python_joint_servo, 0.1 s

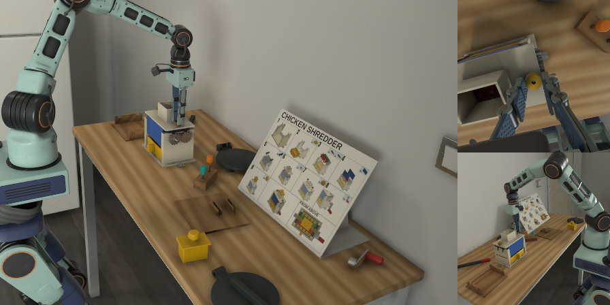R joints -46 35 -51 94 29 65 -12, 529 91 177, 0 0 -100, 0 -100 0, 26. Torso joints 382. Base. Camera -182 -1383 827, 48 77 -43, 86 -50 7
arm.servo_j([-0.808, 0.613, -0.885, 1.646, 0.512, 1.136, -0.208])
arm.gripper.move(0.026)
torso.move(0.382)
base.move(0.000, 0.000, 0.000)

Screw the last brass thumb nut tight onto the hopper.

arm.servo_j([-0.868, 0.665, -0.995, 1.643, 0.599, 1.164, 0.201])
arm.gripper.move(0.000)
